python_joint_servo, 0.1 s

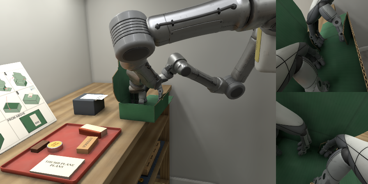R joints 20 14 -37 114 5 -83 57, 580 -44 882, 1 31 -95, 100 -5 0, 67, tips 12 9 134, 25 91 135, 6 93 135, -11 93 131. L joints 69 49 -98 109 39 -31 48, 590 58 868, 0 0 -100, -57 82 0, 43, tips 14 -19 133, 25 -79 135, 7 -78 134, -11 -81 132. Torso joints 778. Base. Camera 126 950 1226, 45 -85 -26, -89 -46 -4
right.servo_j([0.341, 0.240, -0.644, 1.985, 0.094, -1.442, 0.989])
right.gripper.move(0.067)
right.move_thumb(0.012, 0.009, 0.134)
right.move_index(0.025, 0.091, 0.135)
right.move_middle(0.006, 0.093, 0.135)
right.move_ring(-0.011, 0.093, 0.131)
left.servo_j([1.204, 0.851, -1.716, 1.908, 0.673, -0.532, 0.833])
left.gripper.move(0.043)
left.move_thumb(0.014, -0.019, 0.133)
left.move_index(0.025, -0.079, 0.135)
left.move_middle(0.007, -0.078, 0.134)
left.move_ring(-0.011, -0.081, 0.132)
torso.move(0.778)
base.move(0.000, 0.000, 0.000)

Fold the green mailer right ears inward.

right.servo_j([0.347, 0.240, -0.640, 1.983, 0.099, -1.448, 0.988])
right.gripper.move(0.068)
right.move_thumb(0.012, 0.008, 0.134)
right.move_index(0.025, 0.092, 0.135)
left.servo_j([1.163, 0.836, -1.715, 1.875, 0.639, -0.519, 0.831])
left.gripper.move(0.028)
left.move_thumb(0.014, -0.031, 0.132)
left.move_index(0.025, -0.075, 0.134)
left.move_middle(0.007, -0.078, 0.135)
left.move_ring(-0.011, -0.081, 0.131)
torso.move(0.777)
